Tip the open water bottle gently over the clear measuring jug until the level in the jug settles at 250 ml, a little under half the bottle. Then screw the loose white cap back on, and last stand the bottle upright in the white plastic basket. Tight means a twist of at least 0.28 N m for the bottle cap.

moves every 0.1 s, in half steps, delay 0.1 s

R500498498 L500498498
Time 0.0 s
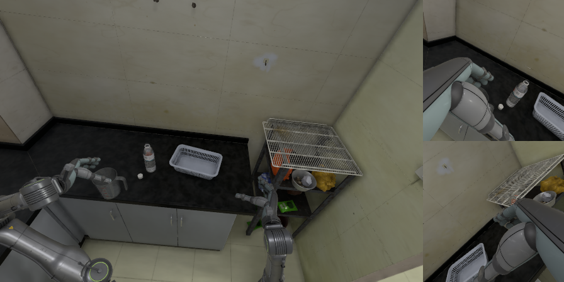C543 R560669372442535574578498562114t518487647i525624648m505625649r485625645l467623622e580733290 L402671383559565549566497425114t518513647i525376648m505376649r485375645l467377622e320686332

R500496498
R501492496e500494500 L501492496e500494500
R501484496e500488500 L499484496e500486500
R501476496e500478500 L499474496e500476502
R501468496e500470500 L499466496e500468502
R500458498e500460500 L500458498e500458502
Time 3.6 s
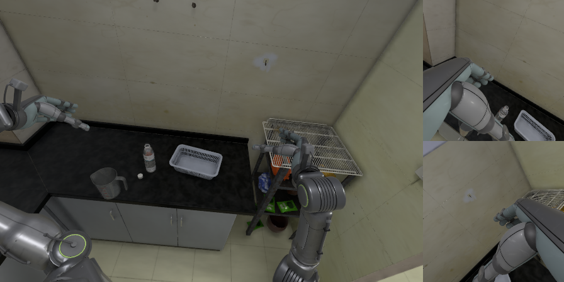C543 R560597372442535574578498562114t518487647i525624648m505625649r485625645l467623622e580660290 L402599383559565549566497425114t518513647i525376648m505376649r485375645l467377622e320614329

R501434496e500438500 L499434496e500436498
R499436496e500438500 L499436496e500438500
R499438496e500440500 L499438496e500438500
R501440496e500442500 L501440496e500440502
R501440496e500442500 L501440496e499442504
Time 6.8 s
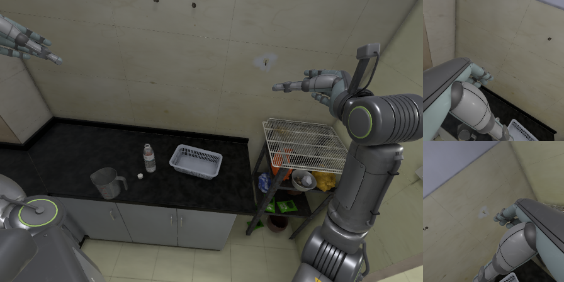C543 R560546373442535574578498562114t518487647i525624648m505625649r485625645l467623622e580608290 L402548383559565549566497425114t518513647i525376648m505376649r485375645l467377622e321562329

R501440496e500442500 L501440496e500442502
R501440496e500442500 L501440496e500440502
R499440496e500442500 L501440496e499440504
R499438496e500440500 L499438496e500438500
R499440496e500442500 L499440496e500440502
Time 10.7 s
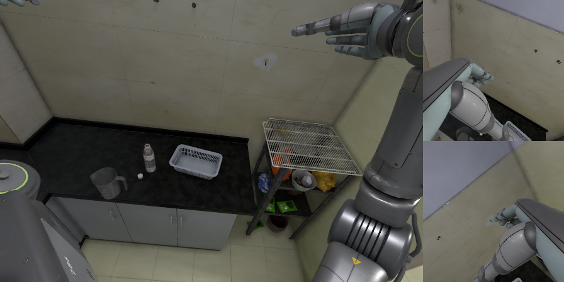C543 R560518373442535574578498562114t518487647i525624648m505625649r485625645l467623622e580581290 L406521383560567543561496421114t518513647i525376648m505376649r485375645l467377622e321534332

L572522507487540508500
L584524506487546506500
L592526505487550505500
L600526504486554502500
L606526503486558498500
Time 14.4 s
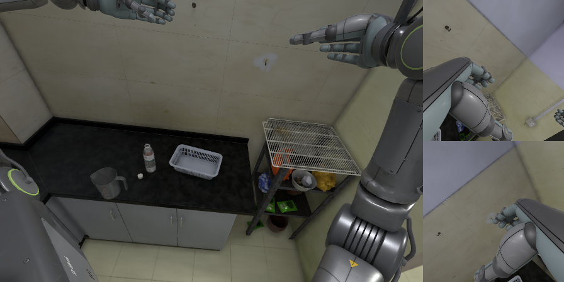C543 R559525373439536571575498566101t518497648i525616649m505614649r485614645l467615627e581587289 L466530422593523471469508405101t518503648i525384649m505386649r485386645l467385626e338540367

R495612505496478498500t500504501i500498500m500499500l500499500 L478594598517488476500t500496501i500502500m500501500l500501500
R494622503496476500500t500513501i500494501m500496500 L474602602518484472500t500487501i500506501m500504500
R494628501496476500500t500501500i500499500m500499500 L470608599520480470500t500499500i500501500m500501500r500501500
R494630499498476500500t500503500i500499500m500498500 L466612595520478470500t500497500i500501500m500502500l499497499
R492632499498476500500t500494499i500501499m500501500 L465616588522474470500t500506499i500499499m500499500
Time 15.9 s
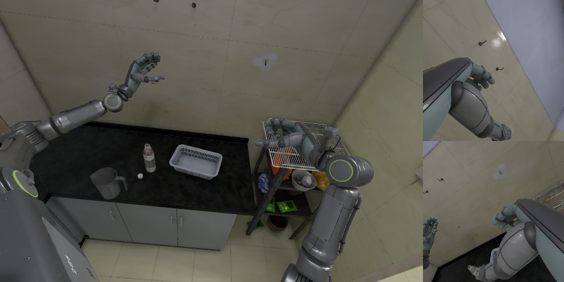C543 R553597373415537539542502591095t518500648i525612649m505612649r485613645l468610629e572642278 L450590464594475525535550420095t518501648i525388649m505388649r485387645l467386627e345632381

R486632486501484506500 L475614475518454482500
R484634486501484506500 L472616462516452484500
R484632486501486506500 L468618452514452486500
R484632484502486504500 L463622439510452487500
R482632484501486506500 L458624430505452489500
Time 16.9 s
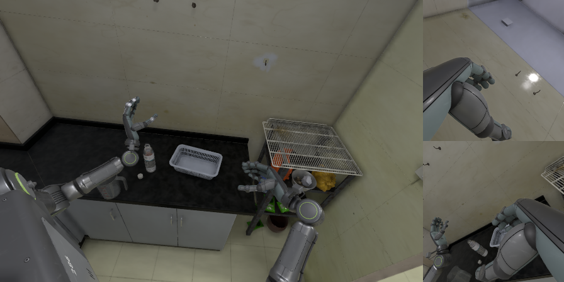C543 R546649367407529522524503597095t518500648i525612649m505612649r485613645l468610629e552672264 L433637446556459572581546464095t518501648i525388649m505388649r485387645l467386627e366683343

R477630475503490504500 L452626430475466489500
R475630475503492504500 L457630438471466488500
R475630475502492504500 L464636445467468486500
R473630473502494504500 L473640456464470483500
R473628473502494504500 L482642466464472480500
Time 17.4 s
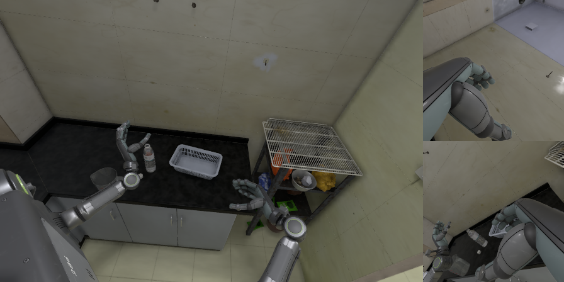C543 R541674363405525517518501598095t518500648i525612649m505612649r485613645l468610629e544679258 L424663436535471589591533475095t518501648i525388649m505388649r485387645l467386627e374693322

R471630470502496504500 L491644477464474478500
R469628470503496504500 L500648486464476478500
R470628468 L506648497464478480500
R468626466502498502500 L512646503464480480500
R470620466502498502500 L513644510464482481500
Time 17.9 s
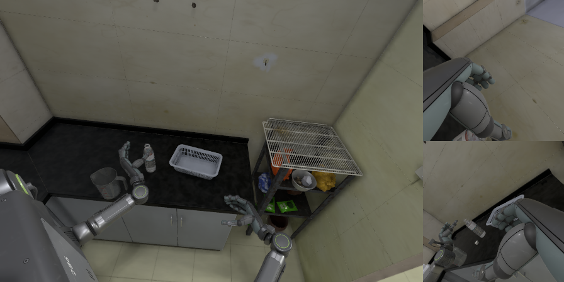C543 R536699357404522515516500599095t518500648i525612649m505612649r485613645l468610629e537684254 L423692434517488598598515485095t518501648i525388649m505388649r485387645l467386627e387697316

R470614466 L513640512464484481500
R472598468 L511626511468486484500
R475582473500500500500 L509608507473486487500
R480562479 L505582505479490489500
R486544484 L504558502485492492500
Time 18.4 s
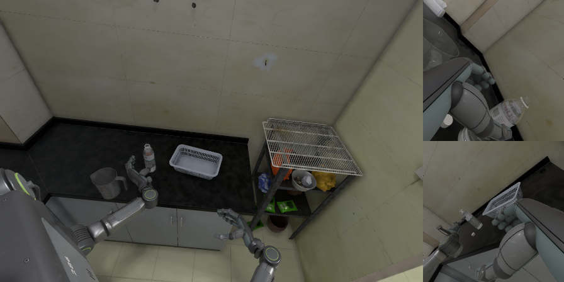C543 R531717352403521515515500599095t518500648i525612649m505612649r485613645l468610629e534686252 L425716437507506600600502493095t518501648i525388649m505388649r485387645l467386627e397698320

R491526489 L502534500
hold
R498504496 L500506498
hold
hold
hold
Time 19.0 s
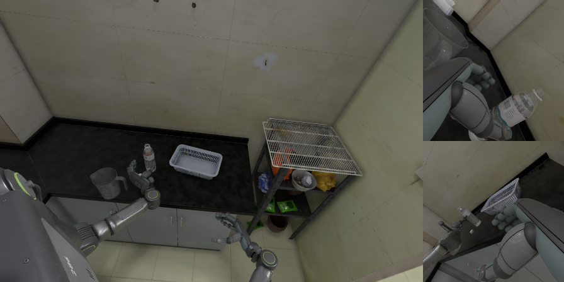C543 R530721351403521515515500599095t518500648i525612649m505612649r485613645l468610629e533686252 L425721437505510599600500495095t518501648i525388649m505388649r485387645l467386627e399698321

hold
hold
L498496498
R500498496
hold
hold
R498498498
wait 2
L499498508t500499500i500501500r500503500l500502501
L502500520t500493501i500504501m500502500
L503500543t500498500i500502500r500501500l500501500
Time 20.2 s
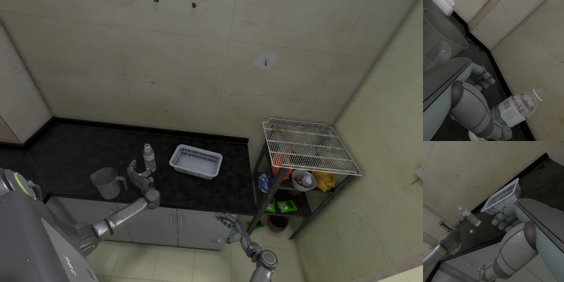C543 R530720351403521515515500599095t518500648i525612649m505612649r485613645l468610629e533687252 L425721438505510599600500495093t518500648i525389649m505388649r485389645l467388628e399697322

L502504563t500495500i500503500r500501500
L502506583t500489500i500506500m500503500
L503508593498498500500t500501500i500499500m500501500
L503506589i500498500l499497499
L503504577m500499500
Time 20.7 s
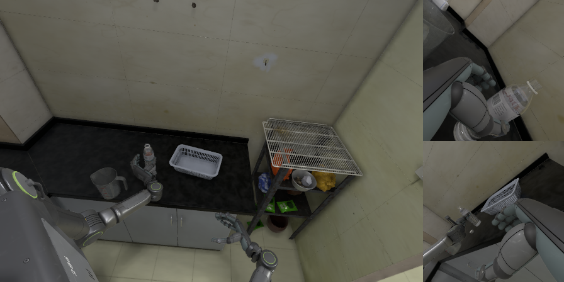C543 R530721351403521515515500599095t518500648i525612649m505612649r485613645l468610629e533687252 L426722453505510599600500495086t518495649i525392649m505391649r485390645l468392629e403694336

L503504559
L503502545
hold
L500498514
hold
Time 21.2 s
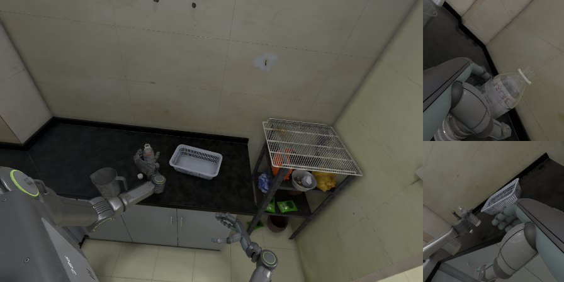C543 R530721351403521515515500599095t518500648i525612649m505612649r485613645l468610629e533687252 L426723462505511599600500495090t518498648i525391649m505391649r485390645l467390628e407690345

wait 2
Lt500499500i500501500m500502500r500502500l500502501
Lt500496500i500504500m500505500r500505500l500505502
Lr500505500
Li500504500m500505500r500505500l500505501
Lt500497500i500504500m500505500r500505500l500504500
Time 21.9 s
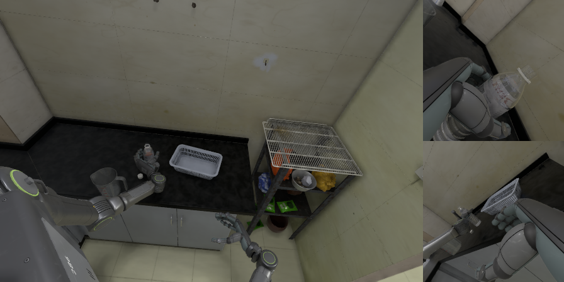C543 R530721351403521515515500599095t518500648i525612649m505612649r485613645l468610629e533687252 L426723462505511599600500495082t518495648i525394649m505395649r485395645l467394630e407690345

Lt500497500i500504500m500505500r500505500
Lt500497500i500504500m500505500r500505500l500503500
Lt500496500i500504500m500505500r500505500l500504500
Li500505500m500505500r500505500l500505500
Lt500496500i500505500m500505500r500505500
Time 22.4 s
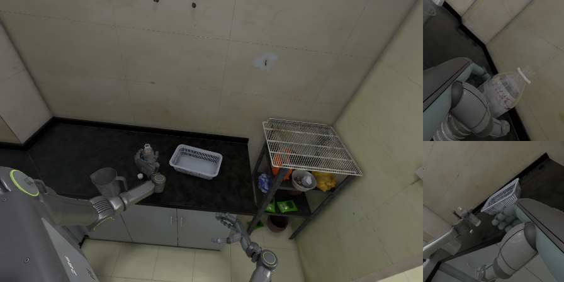C543 R530721351403521515515500599095t518500648i525612649m505612649r485613645l468610629e533687252 L426723462505511599600500495073t518491648i525400649m505402649r485401645l468400630e407690345

Lt500496500i500505500m500505500r500505500l500504500
Lt500496500i500505500m500505500r500505500l500504500
Lt500496500i500505500m500505500r500505500l500504500
Lt500495500i500505500m500505500r500505500l500504500
Lt500495500i500505500m500505500r500505500l500504500
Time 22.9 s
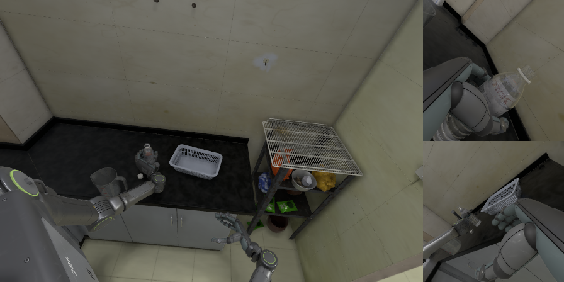C543 R530721351403521515515500599095t518500648i525612649m505612649r485613645l468610629e533687252 L426723462505511599600500495058t518485648i525408649m505410649r485410645l468407630e407690345

Lt500501500i500505500m500505500r500505500l500504500
Li500505500m500505500r500505500l500504500
Li500505500m500505500r500505500l500504500
Li500506500m500505500r500505500l500504500
Li500506500m500505500r500505500l500504500
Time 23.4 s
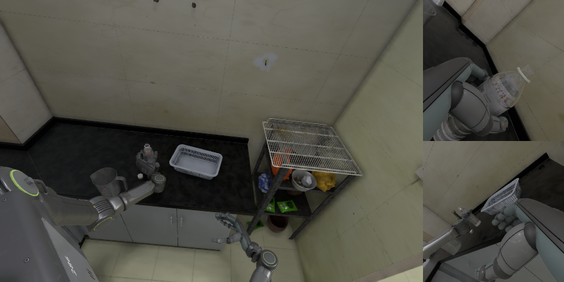C543 R530721351403521515515500599095t518500648i525612649m505612649r485613645l468610629e533687252 L426723462505511599600500495051t518485648i525416649m505418649r486418645l468413630e407690345

Li500506500m500505500r500505500l499500500
Li500506500m500505500r500505500l500499500
Li500506500m500505500r500505500
Li500506500m500505500r499500500
Li500506500m500505500r500499500
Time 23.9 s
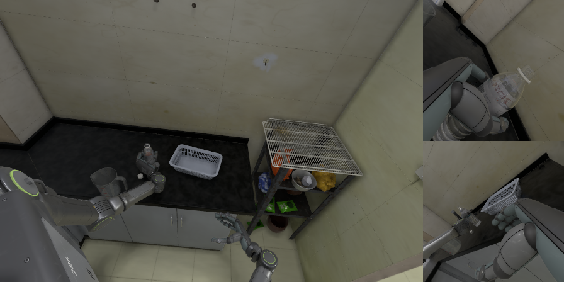C543 R530721351403521515515500599095t518500648i525612649m505612649r485613645l468610629e533687252 L426723462505511599600500495043t518486648i525425649m505426649r485424645l468413630e407690345

Li500506500m500505500
Li500501500m500505500
Lm500505500
Li500500499m500505500
Lt500490499i500506498m500501499r500501500
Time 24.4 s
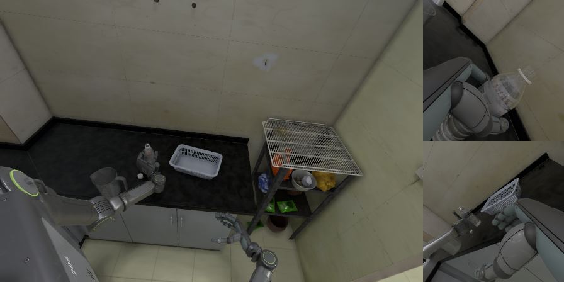C543 R530721351403521515515500599095t518500648i525612649m505612649r485613645l468610629e533687252 L426723462505511599600500495039t518487648i525428650m505432650r485423645l468413630e407690345

Lt501483498i500509498m500502498r500502499
Lt501476497i500511497m500503497r500503499l500501500
Li499512496m500506497
Lt501483498i499513496
Li499513496m500507497r500502500
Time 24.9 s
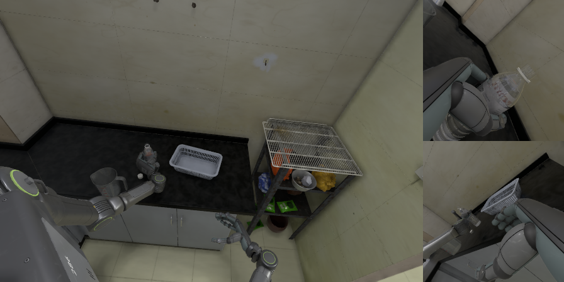C543 R530721351403521515515500599095t518500648i525612649m505612649r485613645l468610629e533687252 L426723462505511599600500495028t518477647i525431649m505433649r485425644l468414630e407690345

Lt501487498
hold
hold
hold
hold
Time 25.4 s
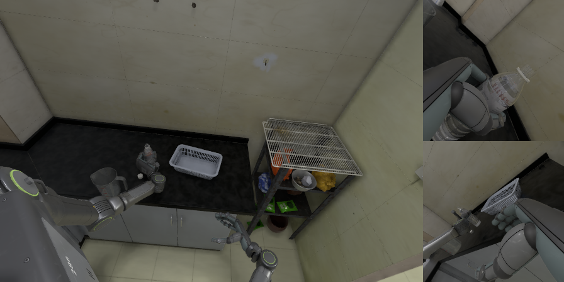C543 R530721351403521515515500599095t518500648i525612649m505612649r485613645l468610629e533687252 L426723462505511599600500495024t518475647i525433648m505435648r485426644l468414630e407690345

hold
L502498496
hold
hold
L500492498
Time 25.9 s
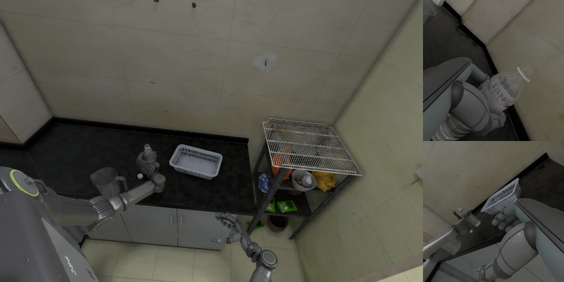C543 R530721351403521515515500599095t518500648i525612649m505612649r485613645l468610629e533687252 L426723462505511599600500495023t518475647i525433648m505435648r485426644l468414630e407690345

L500484498
L500474498
L500464498
L500462498t502485498i499510497m500506498r500501500
L498468498i499511497m500503500
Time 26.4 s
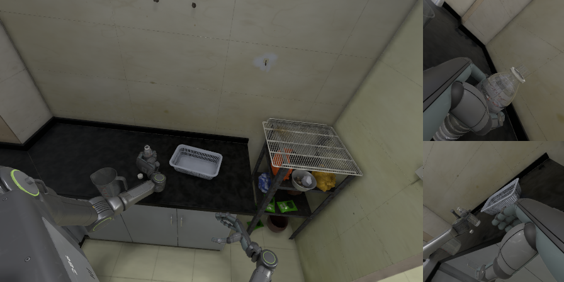C543 R530721351403521515515500599095t518500648i525612649m505612649r485613645l468610629e533687252 L426721462505511599600500495018t517473646i525435648m505438647r485426644l468414630e406691344

L498478498
Lt503490499i500510498m500501501r500501500
hold
hold
R500498496
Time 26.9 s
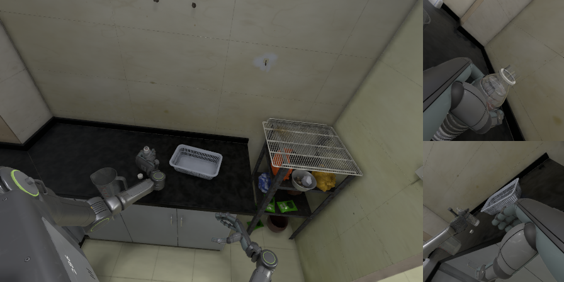C543 R530721351403521515515500599095t518500648i525612649m505612649r485613645l468610629e533687252 L426717462505511599600500495014t516471647i525438649m505442647r485428644l468414630e404691344

Lt505487498i499509496r500501500
hold
L500496502494502499500
L497498508490502497500
L494500513487500494500
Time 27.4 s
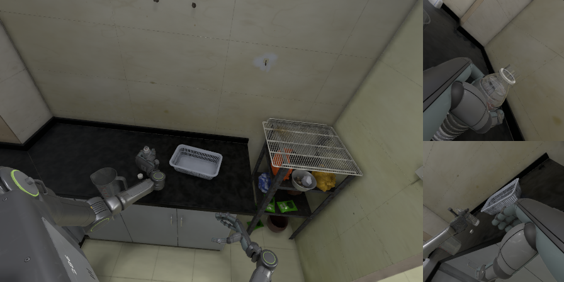C543 R530721351403521515515500599095t518500648i525612649m505612649r485613645l468610629e533687252 L426717462505511599600500495012t517470647i525439648m505442647r485429644l468414630e404691344

L492500519483500492500
L489500521481500492500
L489502521481500494500
L492506515483500494500
L495508511
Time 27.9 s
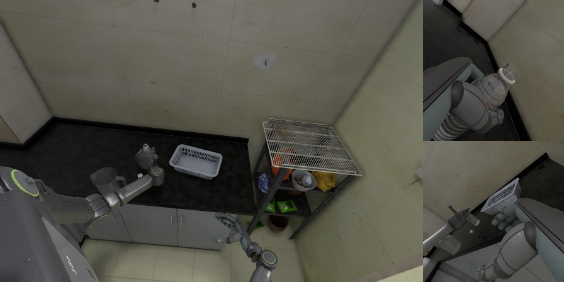C543 R530721351403521515515500599095t518500648i525612649m505612649r485613645l468610629e533687251 L425719466506520598600495495012t517470647i525439648m505442647r485429644l468414630e402689347

L497506506492500497500
hold
hold
hold
L498496496498500500500
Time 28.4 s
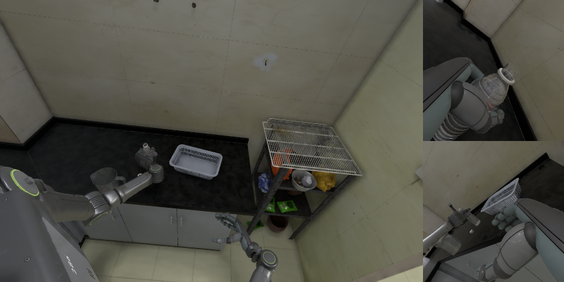C543 R530721351403521515515500599095t518500648i525612649m505612649r485613645l468610629e533687251 L424721468506525597600493495012t517470647i525439648m505442647r485429644l468414630e401688349

hold
hold
L500498498t503491499i500507498r500501500
Lt501497500i500502500
Lt500501500i499500500r500499500
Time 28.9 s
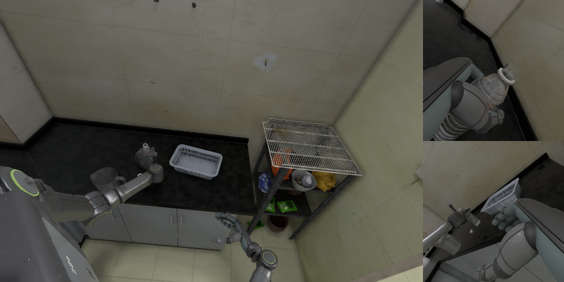C543 R530721351403521515515500599095t518500648i525612649m505612649r485613645l468610629e533687251 L424721468506525597600493495013t517470647i525438648m505442647r485429644l468414630e401688349

Li499500499m500499500l500499500
Lm500498500r500498500l500498500
Lt501499500i500500499r500498500
Lt501501500i500498500m500496500r500496500l500496500
Lt501506500i501490500m500490501r500492500l500493500
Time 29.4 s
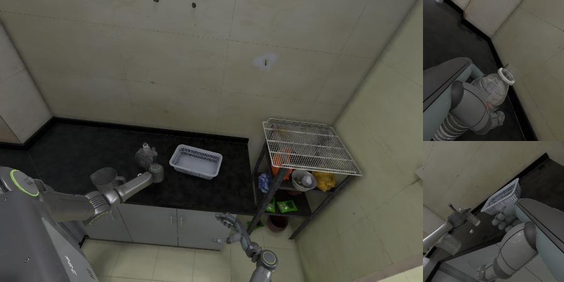C543 R530721351403521515515500599095t518500648i525612649m505612649r485613645l468610629e533687252 L424721468506526596600493495017t517473647i524436648m505440647r485427644l468413630e401688349

Lt501511500i501482500m500485501r500489500l500491500
Lt501515500i501475500m500480501r500488500l500490500
Lt501517500i500480501m500478501r500488500l500492500
Lt501509501m500482501r500491500l500492500
Lt500501501l500496500
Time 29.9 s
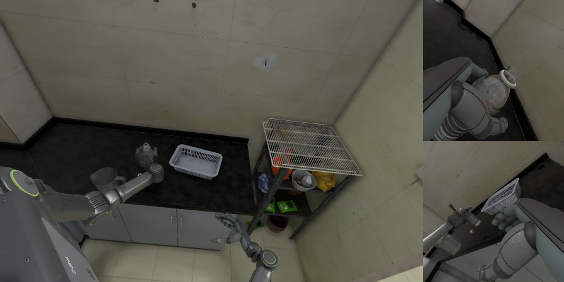C543 R530721351403521515515500599095t518500648i525612649m505612649r485613645l468610629e533687252 L424721468506526596600493496056t518489647i525411648m505418648r485413644l467400630e401688349

Lt500496500l500499500
Lt500495500
Lt500496500
Lt500497500l500501500
Lt500497500l499501500
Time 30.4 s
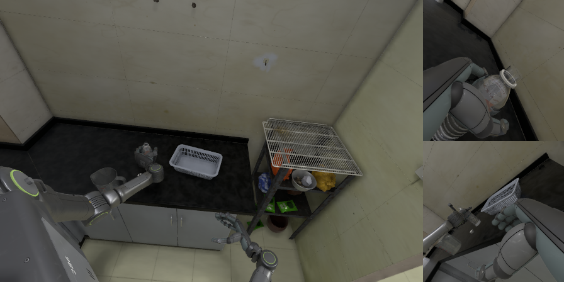C543 R530721351403521515515500599095t518500648i525612649m505612649r485613645l468610629e533687252 L424721468506526596600493495061t518487648i525408649m505408649r485407644l467398630e401688349

Lt500497500
Lt500497500l499502500
Lt500497500
Ll500503500
Lt499498500l501503500
L498506496500500504500t499498500l501504500
L500516496499502508500
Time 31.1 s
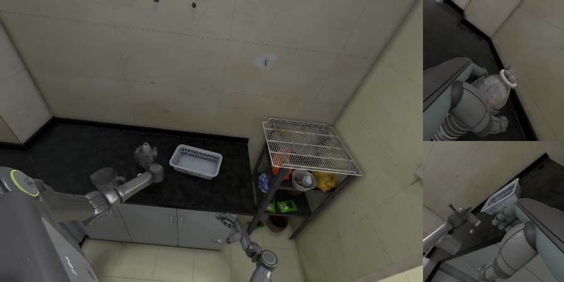C543 R530721351403521515515500599095t518500648i525612649m505612649r485613645l468610629e533687252 L424721468506526596600493496058t518483648i525408649m505408649r485407644l467402630e401688349

L500524496499502512500
L500526496499504512500
L500518496
L500510496499502506500
hold
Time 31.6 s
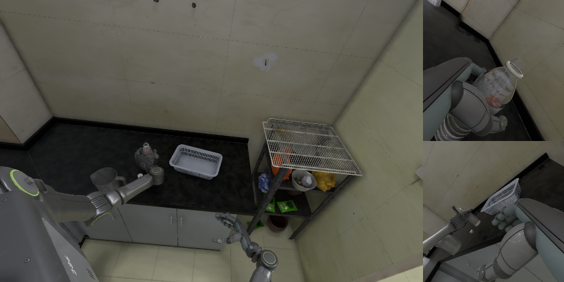C543 R530721351403521515515500599095t518500648i525612649m505612649r485613645l468610629e533687252 L424725467506527596600499494057t518482648i525408649m505408649r485407644l467404630e403689349

hold
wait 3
L498496498
L498496500
hold
hold
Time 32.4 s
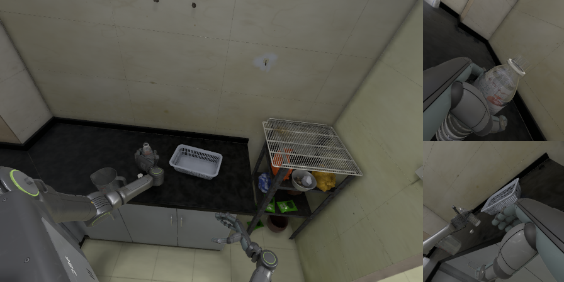C543 R530720351403521515515500599095t518500648i525612649m505612649r485613645l468610629e533687252 L424725467506527596600501494057t517482648i525408649m505408649r485407644l467404630e403689349

Lt501500500
hold
hold
L504496502i500503500m500503500r500503500l500502500
L507496505i500505500m500505500r500504500l500503500
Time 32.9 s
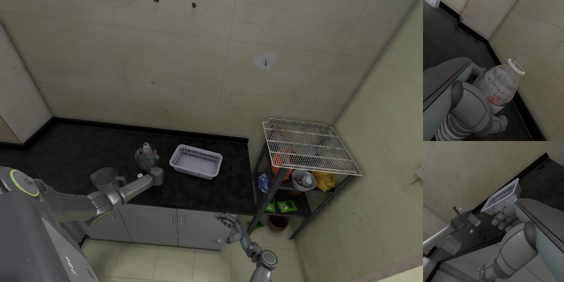C543 R530720351403521515515500599095t518500648i525612649m505612649r485613645l468610629e533687252 L424725467506527596600501494057t518482648i525408649m505408649r485407644l467404630e403688349

Lr500504500
Li500504500m500505500r500504500l500503500
Li500504500m500505500r500504500l500503500
Li500504500r500504500l500503500
Li500504500m500505500r500504500l500503500
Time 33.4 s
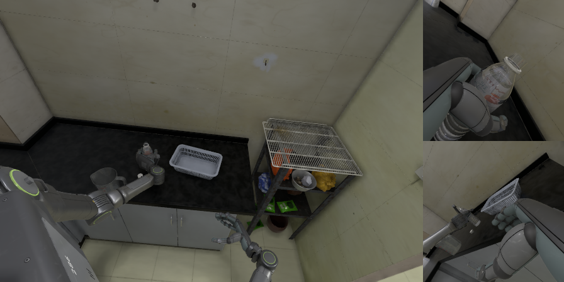C543 R530720351403521515515500599095t518500648i525612649m505612649r485613645l468610629e533687252 L425725468506527596600500494049t518482648i525415649m505416649r485414644l467409630e405688350

Li500504500m500505500r500504500l500503500
Li500504500r500504500l500503500
Li500504500m500505500r500504500l500504500
Li500504500m500505500r500504500l500504500
Li500504500r500504500l500504500
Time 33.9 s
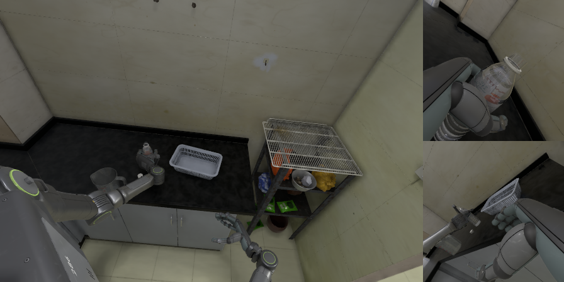C543 R530721351403521515515500599095t518500648i525612649m505612649r485613645l468610629e533687252 L425725468506527596600500494043t518482648i525421649m505422649r486420644l467413630e405688350

Li500504500m500505500r500504500l500504500
Li500504500m500505500r500504500l500500499
L500498498i500504500m500505500r500504500l500499500
Li500504500m500505500r500504500
Lt499500500i500504500m500505500r500504500
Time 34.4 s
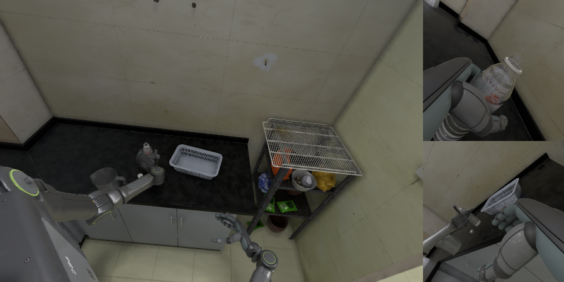C543 R530720351403521515515500599095t518500648i525612649m505612649r485613645l468610629e533687252 L425725468506527596600501494036t518482648i525427649m505430649r486427644l467415630e405688350

Li500504500m500505500r500504500
Li500499500m500505500r500504500
Li500499500m500505500r500504500
Lt500493500i500501500m500500499r500505500
Lt501489499i500505499m500500499r500506500
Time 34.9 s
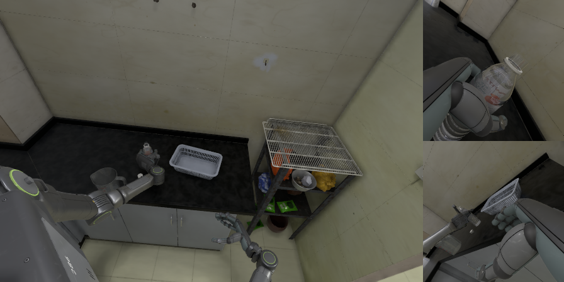C543 R530720351403521515515500599095t518500648i525612649m505612649r485613645l468610629e533687252 L425725468506527596600500494030t518481648i525429649m505438649r486433644l467415630e405688350

Lt501483498i500508498m500501499r500506500
Lt501480497i500511497m500504499r500502499l500501500
Lt501482497r500504498
Lr501505498
L498494498t501488498r501504498
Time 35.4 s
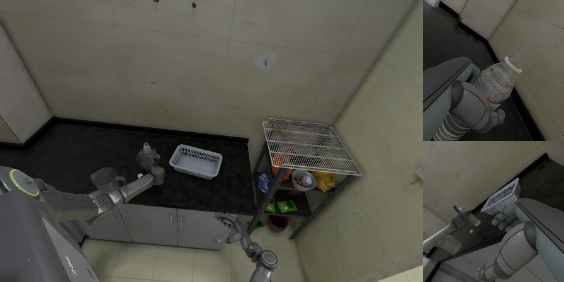C543 R530720351403521515515500599095t518500648i525612649m505612649r485613645l468610629e533687252 L425725468506527596600501494014t518469647i525436648m505440647r485436644l467415630e405688350

L500488498t500489498r501504498l500501500
L500480498
L500474498
L500472498
Lt503491499i499503499l500502499
